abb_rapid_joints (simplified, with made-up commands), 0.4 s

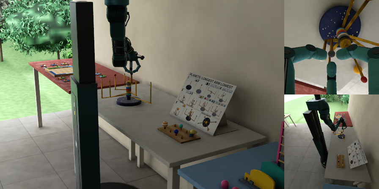R joints -70 26 89 -34 -93 -128, 297 421 206, 0 0 -100, -99 -16 0, 20, tips 0 -18 136, 16 9 136, -16 9 136. Torso joints 772. Base. Camera -468 -1933 769, 32 90 -28, 94 -34 0
MoveAbsJ [-70.2,26.4,88.9,-34.3,-92.6,-127.8], v10, fine, tool0;
g_MoveTo 20.0;
Set_thumb [0.0,-18.3,135.9];
Set_index [15.8,9.1,136.1];
Set_middle [-15.9,9.2,136.1];
Set_torso [772.2];
Set_base [0.0,0.0,0.0];

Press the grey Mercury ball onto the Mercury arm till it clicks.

MoveAbsJ [-70.2,26.7,89.0,-34.3,-92.9,-128.1], v10, fine, tool0;
g_MoveTo 16.3;
Set_thumb [0.0,-14.8,135.9];
Set_index [13.4,7.7,136.1];
Set_middle [-13.5,7.7,136.1];
Set_base [-0.1,0.0,0.0];
